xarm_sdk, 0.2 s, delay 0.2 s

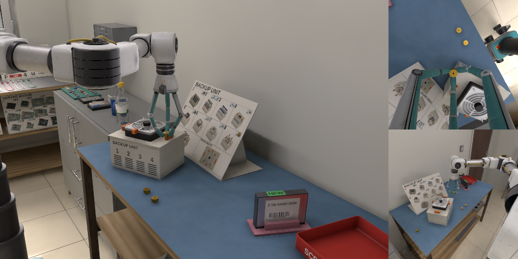R 534 -302 1006, 0 0 -100, -43 90 0, 15, tips 0 -14 198, 12 7 199, -12 7 199. Base. Camera -35 -1371 1463, 50 79 -35, 85 -53 1
arm.set_servo_cartesian([533.8, -302.2, 1005.9, 179.8, -0.1, -154.8])
arm.set_gripper_position(75)
arm.move_thumb(0.0, -14.1, 198.0)
arm.move_index(12.5, 7.2, 199.2)
arm.move_middle(-11.9, 7.2, 198.5)
base.move(0.0, 0.0, 0.0)

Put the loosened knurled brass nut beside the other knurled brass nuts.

arm.set_servo_cartesian([511.0, -344.1, 942.9, 180.1, -0.5, -189.0])
arm.set_gripper_position(3)
arm.move_thumb(1.0, -3.1, 195.0)
arm.move_index(-9.5, -4.8, 189.2)
arm.move_middle(3.1, 0.2, 193.5)
